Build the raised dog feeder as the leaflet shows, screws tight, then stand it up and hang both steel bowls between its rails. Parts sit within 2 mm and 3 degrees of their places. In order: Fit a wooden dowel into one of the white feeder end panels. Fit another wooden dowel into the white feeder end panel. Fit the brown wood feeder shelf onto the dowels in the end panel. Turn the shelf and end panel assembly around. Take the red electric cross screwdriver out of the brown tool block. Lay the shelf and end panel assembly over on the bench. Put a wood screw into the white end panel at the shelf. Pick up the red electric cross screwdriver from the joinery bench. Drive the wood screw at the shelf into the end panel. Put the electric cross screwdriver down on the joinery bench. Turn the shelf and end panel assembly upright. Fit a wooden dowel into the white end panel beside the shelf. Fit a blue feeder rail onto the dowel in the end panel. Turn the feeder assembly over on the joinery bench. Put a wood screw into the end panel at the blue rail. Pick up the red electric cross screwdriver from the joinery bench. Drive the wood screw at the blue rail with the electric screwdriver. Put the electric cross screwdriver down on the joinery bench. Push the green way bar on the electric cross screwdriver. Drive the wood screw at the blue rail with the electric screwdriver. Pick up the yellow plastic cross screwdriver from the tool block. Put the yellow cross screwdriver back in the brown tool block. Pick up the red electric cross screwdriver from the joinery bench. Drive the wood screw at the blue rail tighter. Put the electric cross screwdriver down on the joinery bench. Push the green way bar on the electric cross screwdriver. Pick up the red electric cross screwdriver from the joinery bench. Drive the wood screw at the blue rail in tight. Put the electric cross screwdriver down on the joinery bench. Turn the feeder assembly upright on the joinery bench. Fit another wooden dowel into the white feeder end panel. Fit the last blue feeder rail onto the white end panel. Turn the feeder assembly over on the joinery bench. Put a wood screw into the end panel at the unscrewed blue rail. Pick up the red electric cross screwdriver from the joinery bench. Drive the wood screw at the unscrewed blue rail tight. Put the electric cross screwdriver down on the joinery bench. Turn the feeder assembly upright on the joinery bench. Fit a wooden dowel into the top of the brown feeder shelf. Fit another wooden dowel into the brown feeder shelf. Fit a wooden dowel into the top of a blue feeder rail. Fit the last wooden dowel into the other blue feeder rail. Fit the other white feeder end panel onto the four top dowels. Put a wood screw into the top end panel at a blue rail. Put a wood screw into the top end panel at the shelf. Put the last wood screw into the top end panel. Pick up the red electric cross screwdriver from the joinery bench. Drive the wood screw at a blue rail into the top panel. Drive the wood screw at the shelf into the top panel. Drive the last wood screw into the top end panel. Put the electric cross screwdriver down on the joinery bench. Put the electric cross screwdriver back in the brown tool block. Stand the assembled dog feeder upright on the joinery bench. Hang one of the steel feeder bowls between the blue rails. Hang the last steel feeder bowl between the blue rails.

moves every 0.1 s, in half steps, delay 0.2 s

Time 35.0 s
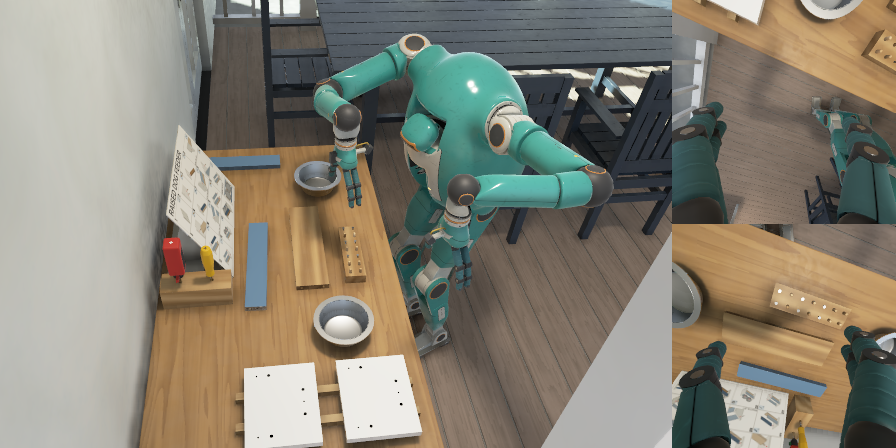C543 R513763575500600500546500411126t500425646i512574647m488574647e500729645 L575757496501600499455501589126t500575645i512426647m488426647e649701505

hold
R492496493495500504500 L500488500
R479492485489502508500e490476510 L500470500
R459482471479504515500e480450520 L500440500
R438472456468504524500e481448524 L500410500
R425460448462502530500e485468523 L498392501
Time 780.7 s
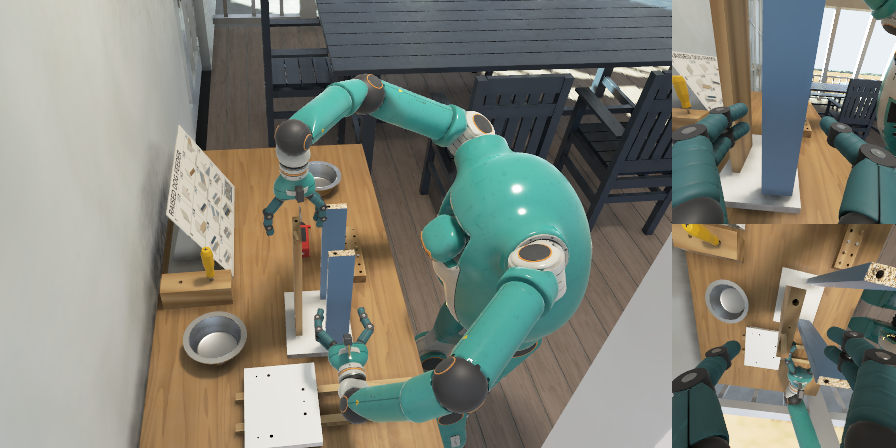C543 R483722490500600499593500536093t500442646i512554647m488552647e521675554 L511773466486497599599497514080t500549645i512452647m488453646e558715386

Rt500508500i500488488m500487486
Rt500509497i500488486m500489489
Rt500509493i500489489m500490493
Rt500509490i500490495m500490498
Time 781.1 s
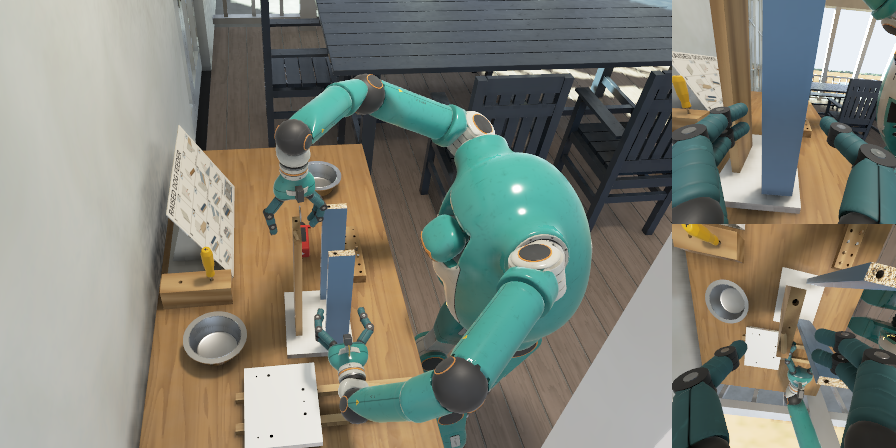C543 R483722490500600499593500536069t500451646i512538641m488535637e521675554 L511773466486497599599497514080t500549645i512452647m488453646e558715386

Rt500512486i500491498m500488499
Rt500511490i500488500m500489500
Rt500508494i500495500m500495500
Rt500506498i500495500m500496500
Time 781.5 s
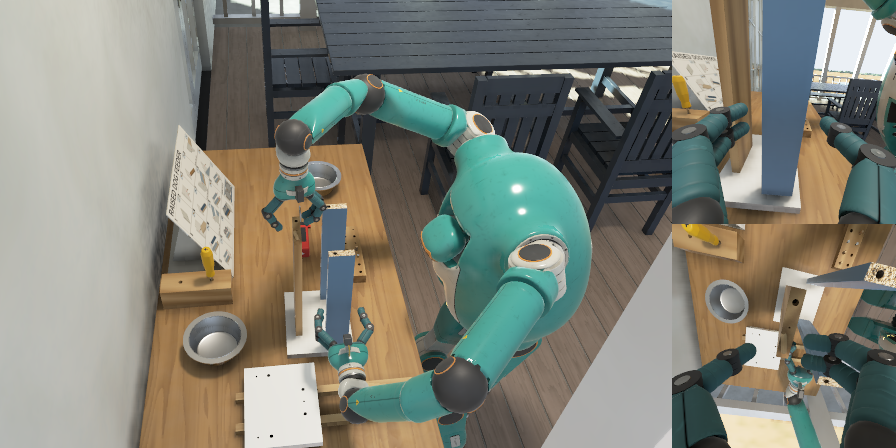C543 R483722490500600499593500536043t500464635i512525631m488523631e521675554 L511773466486497599599497514080t500549645i512452647m488453646e558715386

Rt500505500i500496500m500498500
Rt500506500
Rt500507500
Rt500506500
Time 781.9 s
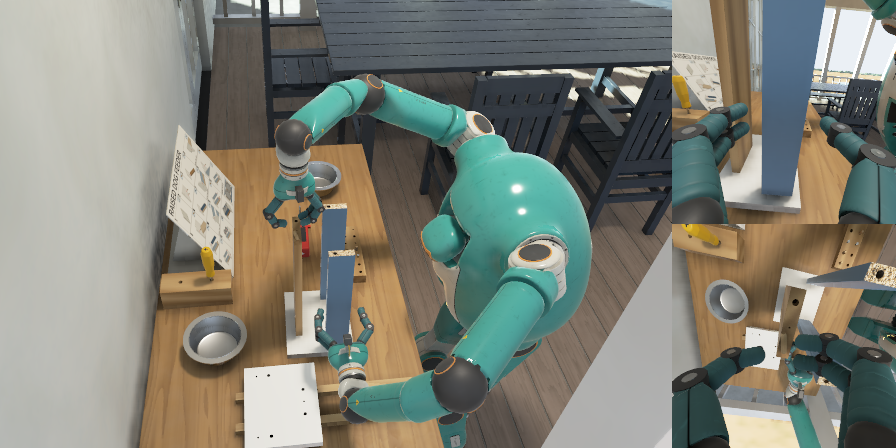C543 R483722490500600499593500536026t500473629i512518631m488516631e521675554 L511773466486497599599497514080t500549645i512452647m488453646e558715386

Rt500505500
Rt500501499i500499499m500499499
Rt500504498i500496498m500496498
Rt500501500i500499500m500499500
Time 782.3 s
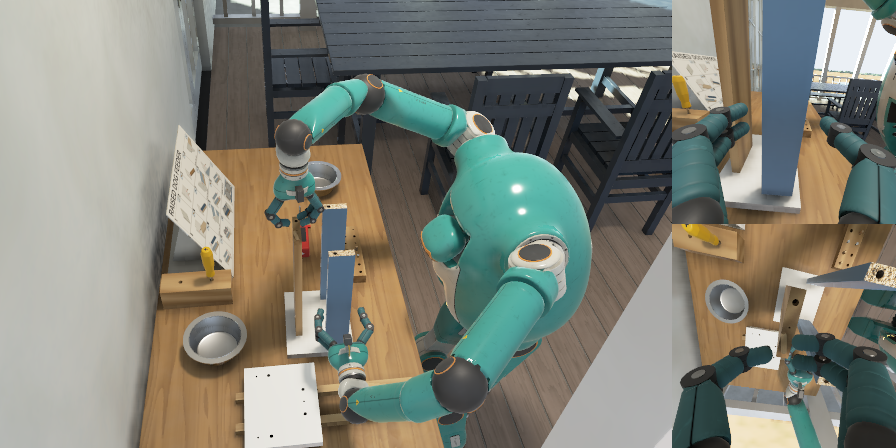C543 R483722490500600499593500536018t500481630i512516631m488515631e521675554 L511773466486497599599497514080t500549645i512452647m488453646e558715386

Rt500504499i500497499m500497499
Rt500501501i500502501m500502501
hold
Rt500499501
R500504500
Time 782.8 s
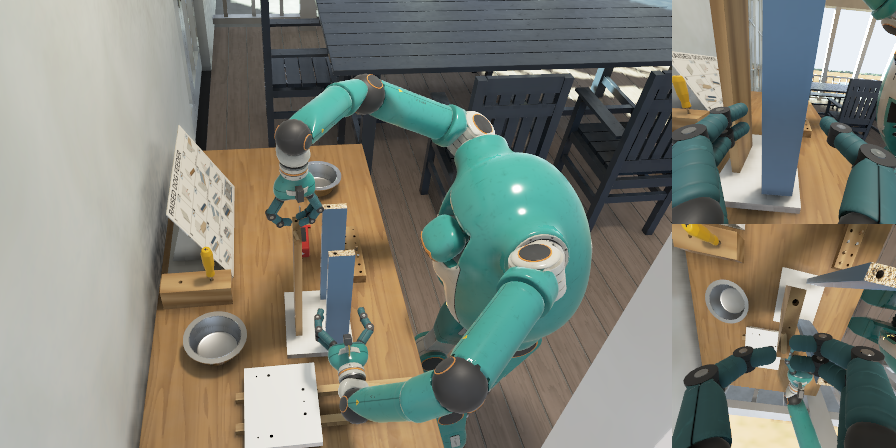C543 R483722490500600499593500536012t500484629i512514630m488514630e521675554 L511773466486497599599497514080t500549645i512452647m488453646e558715386

R500510500
R500518500502502499500
R500526500
R502528499
